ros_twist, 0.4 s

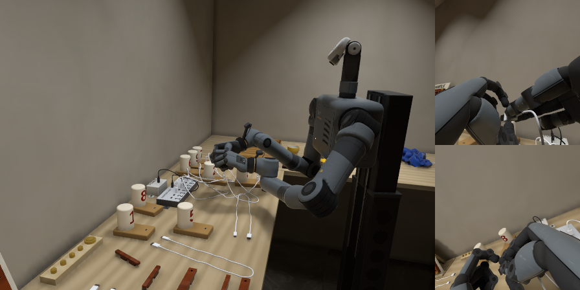R 548 -12 197, 32 88 -36, 92 -38 -9, 0, tips 17 40 123, 24 49 124, 6 55 125, -14 43 56. L 557 5 182, 80 -38 -47, -60 -41 -69, 13, tips 18 -26 107, 26 -69 109, 6 -43 71, -13 -41 63. Base. Camera 553 1278 607, 0 -97 -26, -100 0 3

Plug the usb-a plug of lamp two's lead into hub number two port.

right_twist: {linear: {x: 0.000, y: 0.000, z: 0.000}, angular: {x: 0.00, y: 0.00, z: 0.00}}
right_gripper: {position: 0.000}
right_thumb: {thumb_x: -0.003, thumb_y: -0.021, thumb_z: 0.014}
right_index: {index_x: -0.001, index_y: 0.011, index_z: 0.006}
right_middle: {middle_x: 0.000, middle_y: 0.011, middle_z: 0.008}
right_ring: {ring_x: 0.000, ring_y: 0.000, ring_z: 0.000}
left_twist: {linear: {x: -0.037, y: 0.034, z: 0.018}, angular: {x: 0.00, y: 0.00, z: 0.00}}
left_gripper: {position: 0.013}
left_thumb: {thumb_x: -0.003, thumb_y: -0.002, thumb_z: 0.000}
left_index: {index_x: 0.000, index_y: 0.007, index_z: 0.001}
left_middle: {middle_x: 0.000, middle_y: -0.001, middle_z: 0.005}
left_ring: {ring_x: 0.001, ring_y: 0.000, ring_z: 0.002}
cmd_vel: {linear: {x: 0.000, y: 0.000}, angular: {z: 0.000}}
